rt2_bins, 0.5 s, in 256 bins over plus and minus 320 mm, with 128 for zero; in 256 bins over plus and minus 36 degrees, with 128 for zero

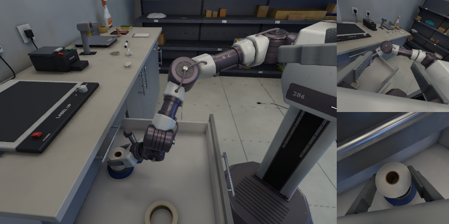R 657 -456 83, 41 -73 -54, -88 -47 -2, 74. L 450 -16 590, -22 -93 -29, -98 20 9, 104. Camera 785 51 666, -51 -62 -60, -77 64 -1

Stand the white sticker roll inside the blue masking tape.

0 127 128 125 126 128 130 96 128 128 128 128 128 128 0
